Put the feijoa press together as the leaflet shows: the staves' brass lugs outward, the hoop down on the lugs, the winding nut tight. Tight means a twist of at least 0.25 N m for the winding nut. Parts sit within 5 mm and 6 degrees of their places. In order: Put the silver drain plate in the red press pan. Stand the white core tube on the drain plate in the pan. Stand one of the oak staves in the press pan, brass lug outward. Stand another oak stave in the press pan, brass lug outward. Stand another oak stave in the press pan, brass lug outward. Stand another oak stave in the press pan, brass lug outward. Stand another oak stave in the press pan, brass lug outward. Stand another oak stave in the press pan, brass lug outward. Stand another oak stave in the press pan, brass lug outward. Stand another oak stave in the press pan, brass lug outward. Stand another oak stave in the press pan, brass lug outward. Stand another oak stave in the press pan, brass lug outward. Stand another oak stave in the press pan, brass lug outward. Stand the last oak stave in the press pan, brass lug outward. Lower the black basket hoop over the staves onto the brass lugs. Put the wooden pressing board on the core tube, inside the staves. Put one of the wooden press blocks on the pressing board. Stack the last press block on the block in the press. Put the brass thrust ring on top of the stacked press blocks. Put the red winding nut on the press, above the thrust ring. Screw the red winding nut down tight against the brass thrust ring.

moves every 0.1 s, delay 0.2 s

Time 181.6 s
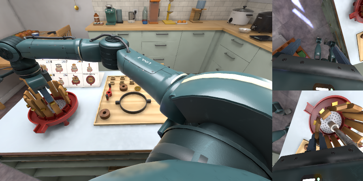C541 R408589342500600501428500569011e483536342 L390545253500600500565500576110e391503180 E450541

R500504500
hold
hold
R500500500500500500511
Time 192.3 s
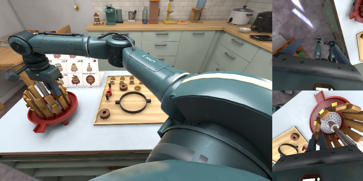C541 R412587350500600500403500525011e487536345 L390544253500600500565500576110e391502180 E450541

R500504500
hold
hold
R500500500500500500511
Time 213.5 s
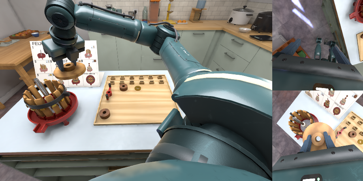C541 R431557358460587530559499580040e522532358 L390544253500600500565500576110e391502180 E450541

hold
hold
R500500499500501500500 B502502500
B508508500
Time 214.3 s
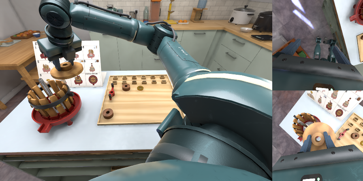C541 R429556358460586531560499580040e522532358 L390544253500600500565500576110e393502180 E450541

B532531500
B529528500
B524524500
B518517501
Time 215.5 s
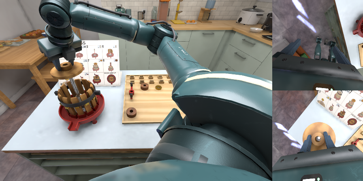C541 R429557358460587531560499580040e521531358 L390544253500600500565500576110e391502180 E450541

R500505500
R499511500
R499512500499500500500
R499509500
R499505500
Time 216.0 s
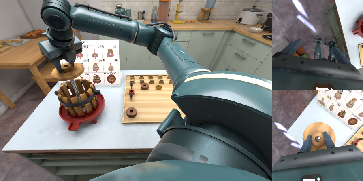C541 R429559358460587531560499580040e521533358 L390544253500600500565500576110e391502180 E450541

hold
hold
hold
R501501500500500499500
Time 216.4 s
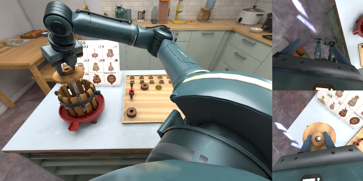C541 R429562358460587530560500580040e521534358 L390544253500600500565500576110e391502180 E450541

R501504500
R501510500
R501516500
R500524500
R500531500
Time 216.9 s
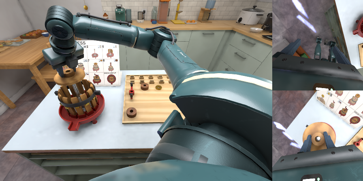C541 R429565358461587530560499580040e521535359 L390544253500600500565500576110e391502180 E450541

R500535500
R500535500
R500532500e503510500
R500528500
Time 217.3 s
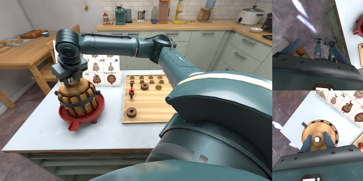C541 R429579358461587530560499580040e523541359 L390544253500600500565500576110e391502180 E450541

R500519500
R500513499
hold
hold
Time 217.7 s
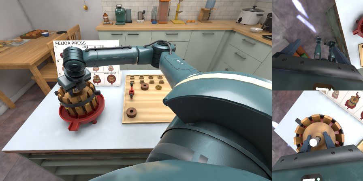C541 R429590358461587530560499580040e524545359 L390544253500600500565500576110e391502180 E450541

R500499500
hold
R500500500500500500511
hold
hold
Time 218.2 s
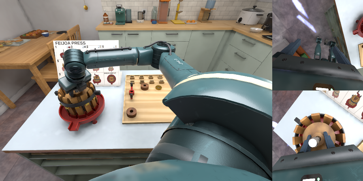C541 R429591358461587530560499580040e524546359 L390544253500600500565500576110e391502180 E450541

hold
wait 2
R502495498500500500521
R506488496
R511477493
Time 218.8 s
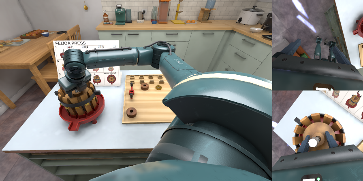C541 R429591358461587530560499580051e524546359 L390544253500600500565500576110e391502180 E450541

R514469490
R516469489
R517475490499500499500
R523486492498499497500
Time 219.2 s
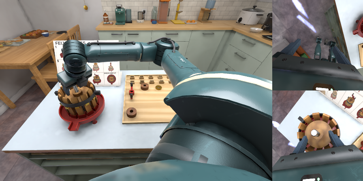C541 R433581354461587530560500580072e526543359 L390544253500600500565500576110e391502180 E450541

R530498495497497494500
R538513498495496492500e531499500
R545524499493496490500
R548531500492495489500
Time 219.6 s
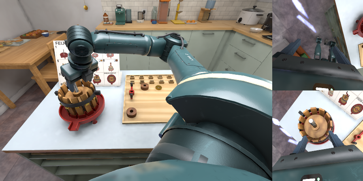C541 R444575351464590527558499581072e533540359 L390544253500600500565500576110e391502180 E450541

R547533501493495489500
R547534502493495488500
R547534502493495488500
R547533502494495488500
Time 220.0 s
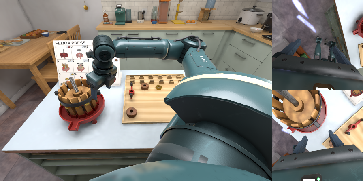C541 R464587351477596515552499585072e550542357 L390544253500600500565500576110e391502180 E450541

R545531502494495489500
R538529502495496491500
R529526502497497493500
R517524501498499495500
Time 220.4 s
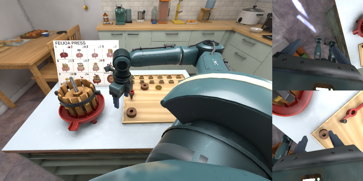C541 R485602351494600504545500589072e563543353 L390544253500600500565500576110e391502180 E450541

R506523500
R501518500
R499512500
R499506500
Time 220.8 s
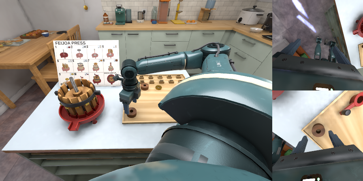C541 R493613352501600500543500590072e567545351 L390544253500600500565500576110e391502180 E450541

hold
hold
R500504502
R500509503
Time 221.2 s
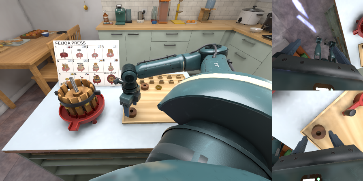C541 R493616352501600500543500590072e566545351 L390544253500600500565500576110e391502180 E450541

R500515502500499500500
R500519501
R500515501
R500509500
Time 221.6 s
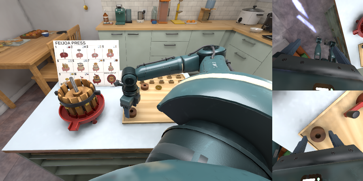C541 R493621353501600500542500591072e566546351 L390544253500600500565500576110e391502180 E450541

R500504500
hold
hold
hold
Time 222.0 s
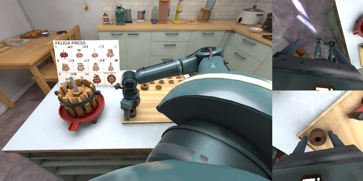C541 R493625353501600500542500591072e565548352 L390544253500600500565500576110e391502180 E450541

R500500500500501500472
hold
R501500500
hold
R500500500
hold
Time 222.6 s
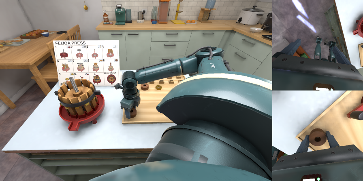C541 R493625353501600500543500590053e565548352 L390544253500600500565500576110e391502180 E450541

R500500500500500500492
R500500500
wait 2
R500494500
R499486500
R496473500
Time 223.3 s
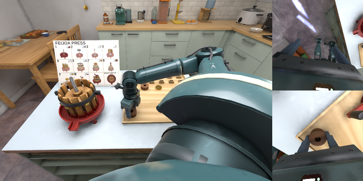C541 R494624353501600500543500590052e565548352 L390544253500600500565500576110e391502180 E450541

R491461500e498491502
R483455501e489491506
R474452501e478492510
R467454501
